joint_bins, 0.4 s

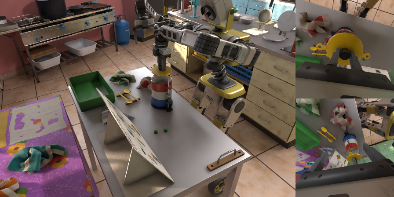R joints 85 81 -50 117 121 -100 -29, 332 -283 309, 11 41 -91, -97 26 0, 110. L joints 113 6 -93 94 113 -88 87, 359 -52 235, 0 0 -100, 0 100 0, 31. Torso joints 429. Base. Camera 904 879 757, -36 -75 -56, -89 46 -4

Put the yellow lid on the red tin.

128 128 128 128 128 128 128 255 125 128 125 130 124 131 129 0 128 128 128 128
